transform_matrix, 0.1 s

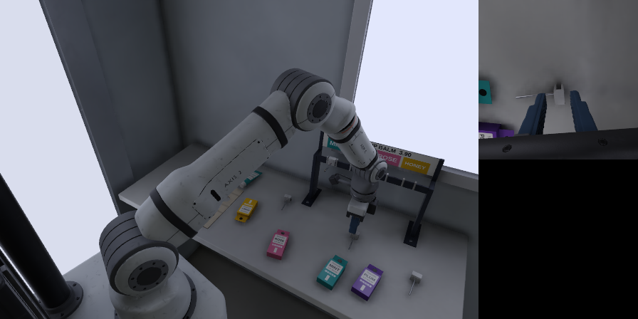R 651 -161 872, -1 0 -100, 98 21 -1, 30. Base. Camera -60 -382 1594, 58 58 -57, 69 -72 -4
matrix: -0.208 0.978 -0.012 0.651 0.978 0.208 -0.004 -0.161 -0.002 -0.013 -1.000 0.872; gripper: 0.030
base: 0.000 0.000 0.000

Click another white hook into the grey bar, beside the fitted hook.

matrix: -0.208 0.978 -0.012 0.652 0.978 0.208 -0.004 -0.164 -0.002 -0.013 -1.000 0.866
